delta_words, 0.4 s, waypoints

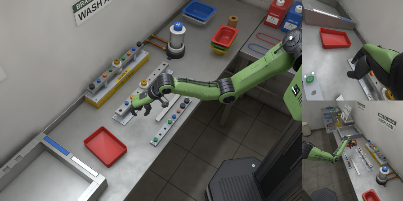R -34 1086 777, 0 100 1, -100 0 0, 17, tips 15 24 124, 15 69 125, 6 43 72, -10 40 65. Base. Camera 1183, 1 79 62, 100 -1 0

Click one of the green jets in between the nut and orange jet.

R right 61 down 32 near 78 ccw 14t500500500i500500500m500500501r500500500 B500500500
